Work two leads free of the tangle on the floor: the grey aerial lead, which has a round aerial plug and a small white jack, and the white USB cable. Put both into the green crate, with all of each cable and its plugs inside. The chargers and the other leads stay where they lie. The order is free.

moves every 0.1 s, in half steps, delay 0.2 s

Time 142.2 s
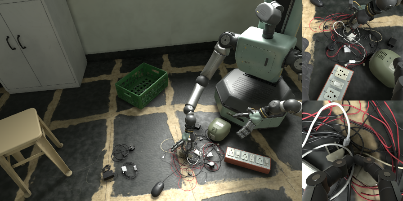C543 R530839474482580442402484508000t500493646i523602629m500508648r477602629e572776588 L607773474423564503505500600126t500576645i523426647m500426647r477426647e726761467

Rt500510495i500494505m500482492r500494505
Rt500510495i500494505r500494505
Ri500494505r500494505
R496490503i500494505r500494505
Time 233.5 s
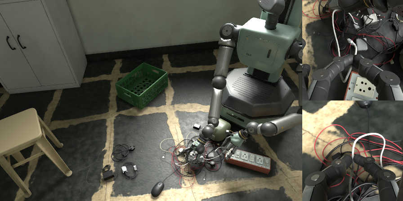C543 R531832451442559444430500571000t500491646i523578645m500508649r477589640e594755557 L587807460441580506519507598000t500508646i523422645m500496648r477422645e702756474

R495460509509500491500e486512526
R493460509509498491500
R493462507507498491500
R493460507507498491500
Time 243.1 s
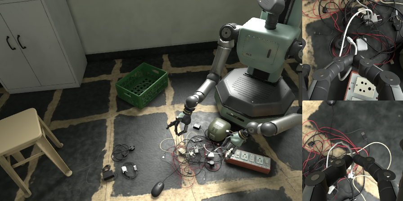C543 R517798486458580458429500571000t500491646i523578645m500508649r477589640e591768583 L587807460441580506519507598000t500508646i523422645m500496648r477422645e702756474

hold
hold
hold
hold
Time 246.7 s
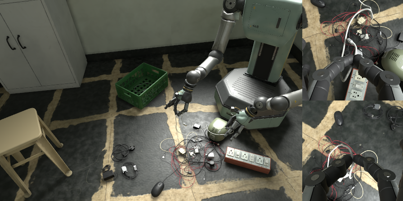C543 R516747486458580458429500571000t500491646i523578645m500508649r477589640e590718583 L587757459441580506519507598000t500508646i523422645m500496648r477422645e702706473

R500458502e500458498 L500458500e496458499
R500460502e500456498 L500460500e498458502
R502468500e500456498 L502468500e498460504
R502476500e500468498 L502476502e498470502
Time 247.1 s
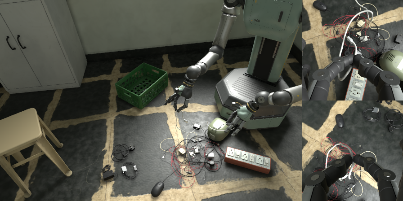C543 R516738486458580458429500571000t500491646i523578645m500508649r477589640e590709583 L587748459441580506519507598000t500508646i523422645m500496648r477422645e702697473

R500484500e500482498 L502486502e498484500
R500494502e498496498
L500496500
hold
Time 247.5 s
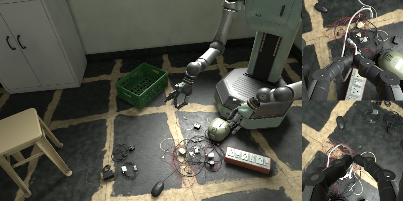C543 R517733485458580458429500571000t500491646i523578645m500508649r477589640e591703583 L587743460441580506519507598000t500508646i523422645m500496648r477422645e702691474

hold
hold
hold
R499478508 L484500516500496502500
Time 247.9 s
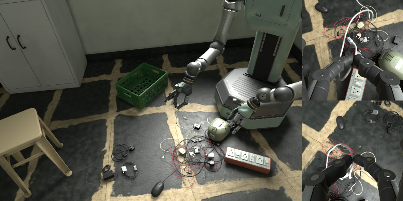C543 R517733486458580458429500571000t500491646i523578645m500508649r477589640e591703583 L587743459441580506519507598000t500508646i523422645m500496648r477422645e702691474

R496454516498502504500 L466502532501492504500
R493428523493506507500 L449502548501490504500
R492410529493508509500 L441502553501488506500
R492400533493508511500 L436504558501488508500
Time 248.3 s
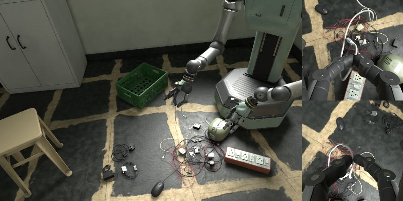C543 R516728487457580458430500571000t500491646i523578645m500508649r477589640e590703584 L583743463439579504516506599000t500508646i523422645m500496648r477422645e700693476

R489396535493508511500 L436506560503488508500
R491396535491508511500 L433506562503488508500e463516536
R490394533491508511500 L436504560501486508500e463512534
R490396533493510511500 L436504558501486510500
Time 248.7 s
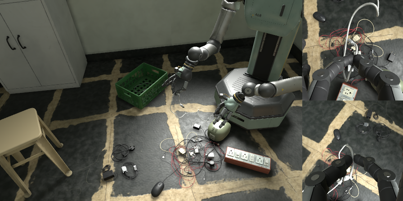C543 R514708494448573456434499575000t500491646i523578645m500508649r477589640e585702590 L570744475435576500507505600000t500508646i523422645m500496648r477422645e693698484

R490396533493510511500 L436504558503488510500
R491398535493508511500 L436506558503488508500
R492394533491508511500 L434504560503486508500e449500534
R492394533491508511500e455470504 L436504560501486508500e446496531
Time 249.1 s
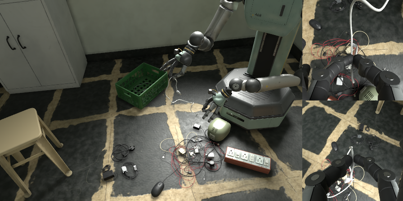C543 R512685501440566455439498580000t500491646i523578645m500508649r477589640e573698596 L555746487431572495497504600000t500508646i523422645m500496648r477422645e684700492

R490394533493508511500e458470499 L436504560501488508500e443494537
R490394533493508511500e456466496 L436506560503488508500e440492543
R492394533493508511500e454462494 L438504559503488508500e440488543
R494398531493508511500 L452504546501490506500
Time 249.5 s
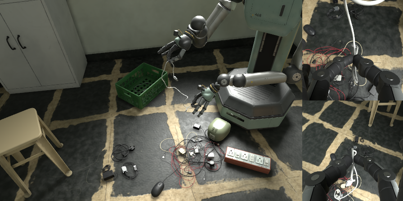C543 R510663508432558455444499583000t500491646i523578645m500508649r477589640e563691597 L541748500428568489488502599000t500508646i523422645m500496648r477422645e673700500

R494408529493508511500 L468500530499494504500
R495432522495506507500 L486500514499496504500
R498458512496502503500 L497498506
R499480504
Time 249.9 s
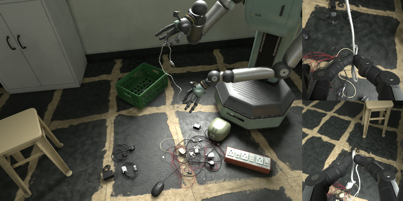C543 R507642515425549456450499586000t500491646i523578645m500508649r477589640e554683596 L530749509426565485481501598000t500508646i523422645m500496648r477422645e662697507

R502492502500500502500
hold
hold
hold
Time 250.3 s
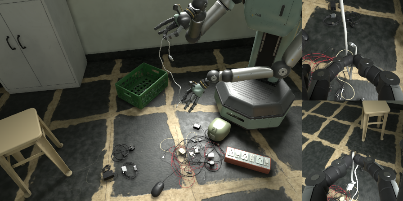C543 R507636517424547456450500587000t500491646i523578645m500508649r477589640e552681595 L529749510425564484480500598000t500508646i523422645m500496648r477422645e662697508

hold
hold
hold
hold
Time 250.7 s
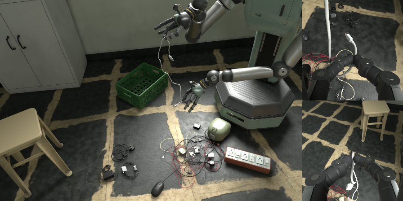C543 R507636517423547456450500587000t500491646i523578645m500508649r477589640e552681595 L529749510425564484480501598000t500508646i523422645m500496648r477422645e662697508

hold
hold
hold
hold
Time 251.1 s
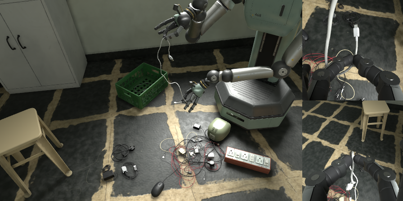C543 R507637517423547456450500587000t500491646i523578645m500508649r477589640e552681595 L529749510425564484480501598000t500508646i523422645m500496648r477422645e662697508

hold
hold
hold
hold
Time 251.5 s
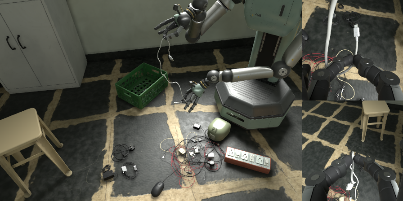C543 R507637517423547456450500587000t500491646i523578645m500508649r477589640e552681595 L529749510425564484480501598000t500508646i523422645m500496648r477422645e662697508

hold
Lt500492496i500496498m500512493r500496498
Lt500502498i500486492m500499497r500486492
Lt500510499i500481488m500489498r500481488
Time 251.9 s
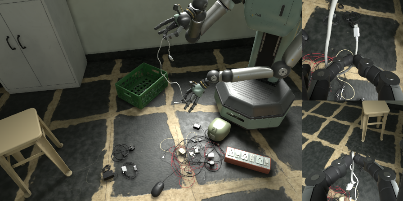C543 R507637517423547456450500587000t500491646i523578645m500508649r477589640e552681595 L529749510425564484480501598000t500508646i523422645m500496648r477422645e662697508

Lt500512500i500487492m500487499r500487492
Lt500511500i500488491m500488500r500488491
Lt500505500i500491493m500494500r500491493
Lm500498500
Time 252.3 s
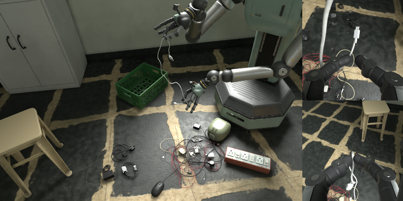C543 R507637517423547456450500587000t500491646i523578645m500508649r477589640e552681595 L529749510425564484480501598009t500515645i523406636m500488646r477406636e662697508

hold
hold
hold
L528492506
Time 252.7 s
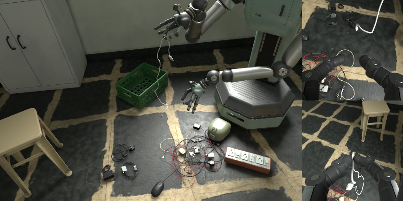C543 R507637517423547456450500587000t500491646i523578645m500508649r477589640e552681595 L529749510425564484480501598020t500520645i523397629m500482646r477397629e662697508

L555486513
R504496499 L576484518
L582480519e575522479
L587476513e578518474
